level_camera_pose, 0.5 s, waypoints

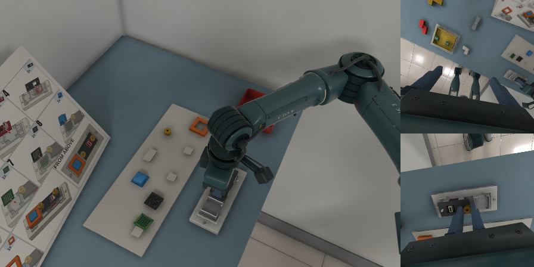R 68 682 366, 0 100 -1, -37 -1 -93, 18. L -118 411 -1, 0 100 0, 22 0 98, 110. Base. Camera 739, 3 80 60, 100 -4 0
R517671341500600499463499407018 L471603250500600500522500598110 B500500500

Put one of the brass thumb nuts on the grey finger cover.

R517671341499600500416499445000
